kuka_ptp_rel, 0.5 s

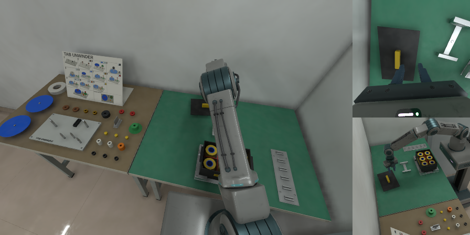R joints -20 61 -28 65 27 61 65, 710 70 904, -1 0 -100, -96 -28 1, 36. Torso joints 563. Base. Camera 0 163 1571, 64 11 -76, 17 -99 0

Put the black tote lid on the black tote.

PTP_REL {A1 2.69, A2 10.00, A3 -1.00, A4 -17.83, A5 1.82, A6 6.75, A7 13.20}
